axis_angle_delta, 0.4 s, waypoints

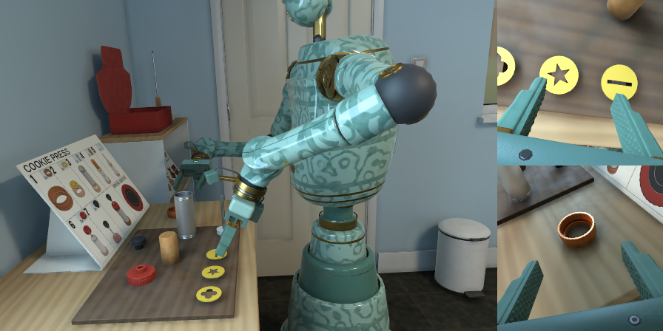R 501 -103 64, 33 83 -46, 93 -38 -3, 80. L 383 376 78, 45 -7 -89, -17 -99 -1, 66. Base. Camera 373 1099 431, -7 -97 -25, -99 9 -5

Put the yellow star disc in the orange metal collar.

right position: 0.3 0.4 -0.3; rotation: -0.38 -0.87 0.32 0.5
left position: 0.2 0.0 -0.4; rotation: 0.10 0.58 0.81 1.2
base: 0.0 0.0 0.0
